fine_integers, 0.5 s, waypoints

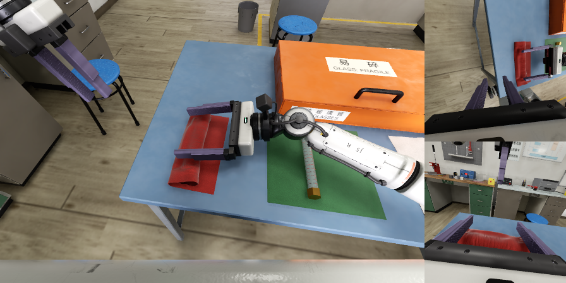R 452 64 63, 14 96 -26, 99 -14 -1, 127. L 483 258 162, -5 -34 -94, -14 -93 34, 44. Base. Head 0 55. Camera 142 0 458, 57 0 -82, 0 -100 0
45199,6406,6347,-15220,-13123,-11582,12686,48288,25786,16170,27831,-2087,-333,4387,0,0,0,-8,9591

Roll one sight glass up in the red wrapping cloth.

45187,6189,5533,-15153,-13127,-11651,12686,48281,25787,16173,27834,-2089,-332,4387,1,-6,1,-2,9589
